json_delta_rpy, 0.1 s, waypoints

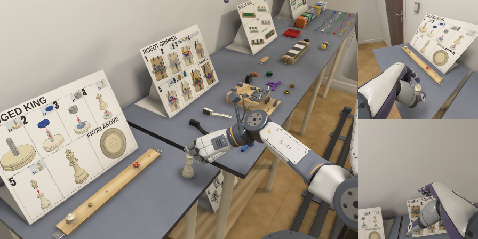R 576 -46 491, 39 65 -66, 91 -39 15, 96, tips 15 -12 123, 21 106 124, 4 106 125, -13 107 122, -28 104 102. L 434 283 113, 64 -27 -72, -37 -93 1, 18, tips 15 -24 124, 15 -70 125, 7 -44 74, -10 -41 66, -22 -39 59. Camera 81 928 719, 44 -69 -57, -83 -56 3

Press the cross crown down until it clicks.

{"right": {"position": {"x": -0.1, "y": -0.6, "z": 0.0}}, "left": {"position": {"x": -2.9, "y": -9.5, "z": 1.0}, "rotation": {"roll": 0.1, "pitch": 0.0, "yaw": 0.3}, "thumb": {"thumb_x": 0.1, "thumb_y": -0.8, "thumb_z": 0.2}, "index": {"index_x": 0.0, "index_y": -0.7, "index_z": -0.1}, "middle": {"middle_x": 0.0, "middle_y": -0.1, "middle_z": 0.2}, "ring": {"ring_x": 0.0, "ring_y": 0.0, "ring_z": 0.2}, "little": {"little_x": 0.2, "little_y": 0.0, "little_z": 0.1}}}
